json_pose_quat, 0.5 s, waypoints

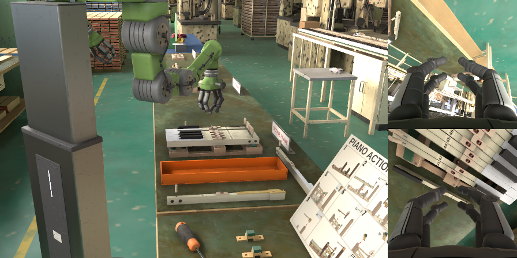R 568 -82 134, 1 0 -100, -97 24 -1, 21, tips 19 -18 147, 18 18 147, -18 18 147, -18 -18 147. L 467 463 311, 52 -24 -82, 4 96 -26, 21, tips 18 18 146, 18 -19 147, -18 -19 146, -18 19 146. Base. Camera -759 -1058 634, 73 59 -34, 63 -78 0
{"right": {"position": [0.568, -0.082, 0.134], "rotation": [0.001, -0.616, 0.788, -0.004], "gripper": 0.021, "thumb": [0.019, -0.018, 0.147], "index": [0.018, 0.018, 0.147], "middle": [-0.018, 0.018, 0.147], "ring": [-0.018, -0.018, 0.147]}, "left": {"position": [0.467, 0.463, 0.311], "rotation": [0.272, -0.019, 0.953, -0.132], "gripper": 0.021, "thumb": [0.018, 0.018, 0.146], "index": [0.018, -0.019, 0.147], "middle": [-0.018, -0.019, 0.146], "ring": [-0.018, 0.019, 0.146]}, "base": [0.000, 0.000, 0.000]}

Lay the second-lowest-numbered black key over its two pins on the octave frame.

{"right": {"position": [0.575, -0.047, 0.135], "rotation": [0.000, -0.822, 0.570, -0.001], "index": [0.018, 0.019, 0.147], "middle": [-0.018, 0.019, 0.147]}, "left": {"thumb": [0.018, 0.019, 0.146], "index": [0.018, -0.019, 0.146]}}
